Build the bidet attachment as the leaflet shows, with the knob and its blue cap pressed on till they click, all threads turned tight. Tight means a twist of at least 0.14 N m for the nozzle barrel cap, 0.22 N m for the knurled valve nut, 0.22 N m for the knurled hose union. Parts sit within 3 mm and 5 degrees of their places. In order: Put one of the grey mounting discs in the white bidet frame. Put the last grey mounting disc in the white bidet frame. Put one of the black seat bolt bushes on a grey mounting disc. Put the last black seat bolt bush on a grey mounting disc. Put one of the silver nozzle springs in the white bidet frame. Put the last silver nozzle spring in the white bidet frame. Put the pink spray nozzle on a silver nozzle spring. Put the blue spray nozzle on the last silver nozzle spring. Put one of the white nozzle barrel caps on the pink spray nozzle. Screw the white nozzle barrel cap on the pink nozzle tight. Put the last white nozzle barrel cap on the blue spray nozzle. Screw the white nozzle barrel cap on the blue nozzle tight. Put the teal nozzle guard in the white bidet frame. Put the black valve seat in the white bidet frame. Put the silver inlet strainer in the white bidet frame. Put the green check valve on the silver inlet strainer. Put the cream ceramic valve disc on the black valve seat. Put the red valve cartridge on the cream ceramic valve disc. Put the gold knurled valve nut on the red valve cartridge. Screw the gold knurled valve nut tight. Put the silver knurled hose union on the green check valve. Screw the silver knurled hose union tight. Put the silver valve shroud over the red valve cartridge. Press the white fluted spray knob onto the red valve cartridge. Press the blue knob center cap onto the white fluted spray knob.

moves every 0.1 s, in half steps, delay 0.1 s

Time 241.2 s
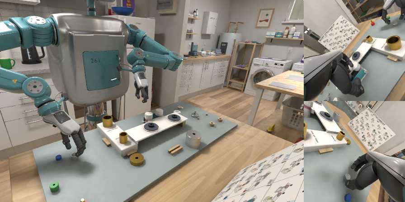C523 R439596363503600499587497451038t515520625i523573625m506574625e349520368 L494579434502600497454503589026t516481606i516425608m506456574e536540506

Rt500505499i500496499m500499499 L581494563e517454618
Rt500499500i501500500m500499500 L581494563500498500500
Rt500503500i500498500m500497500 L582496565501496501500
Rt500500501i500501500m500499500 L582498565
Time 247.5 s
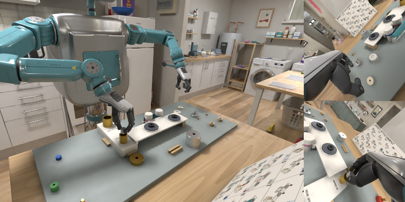C523 R479582378503600498591496458014t516531625i524561625m506560625e387527361 L549579476501600499450501586026t516481606i516425608m506456574e528511568

hold
R497504500497500500500e506494500
R497506500496500501500
R499508501t499510497m500493497
R500508500
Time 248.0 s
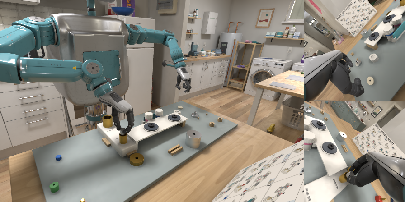C523 R478583378503600497591496459014t516531625i524561625m506560625e388526361 L549579476501600499450501586026t516481606i516425608m506456574e528511568

R500508500
R500506500
R500508500
R500508500
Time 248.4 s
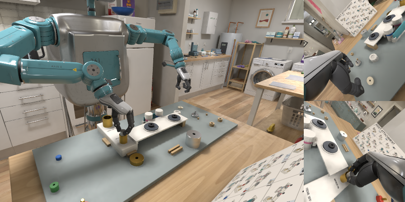C523 R479584378503600497591496459014t515531625i524561625m506560625e388527361 L549579476501600499450501586026t516481606i516425608m506456574e528511568

R500506500
hold
R500502500
hold
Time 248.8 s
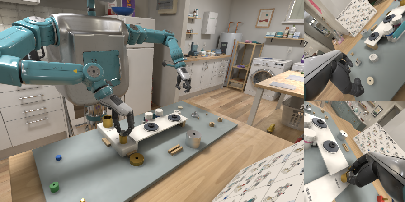C523 R479585378503600497591496458014t515531625i524561625m506560625e388527361 L549579476500600499450501586026t516481606i516425608m506456574e528511568

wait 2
Rt500505499i500498500m500497499
Rt501500500i500499500m500499500
Rt500499500i500501500m500501500
Rt500499500i500502500m500502500
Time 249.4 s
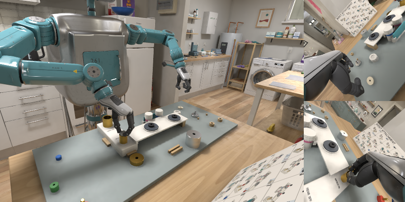C523 R479586378503600497591496458015t515531625i524561626m506560626e388527361 L549579476501600499450501586026t516481606i516425608m506456574e528511568

Rt500498500i500503500m500503500
Rt500498500i500503500m500503500
Rt500493500i500508500m500508500
hold
